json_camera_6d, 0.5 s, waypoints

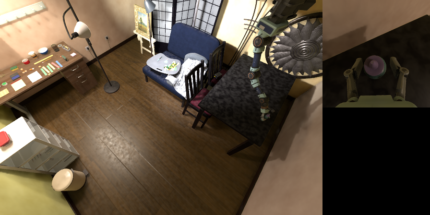R 1223 129 1573, 29 92 27, -92 34 -19, 71. Base. Camera 2246, -1 -51 -86
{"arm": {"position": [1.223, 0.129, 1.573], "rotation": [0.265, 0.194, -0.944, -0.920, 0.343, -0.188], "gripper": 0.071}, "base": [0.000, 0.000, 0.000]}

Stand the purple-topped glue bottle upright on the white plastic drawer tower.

{"arm": {"position": [1.223, 0.129, 1.573], "rotation": [0.265, 0.195, -0.944, -0.921, 0.343, -0.188], "gripper": 0.035}, "base": [0.000, 0.000, 0.000]}
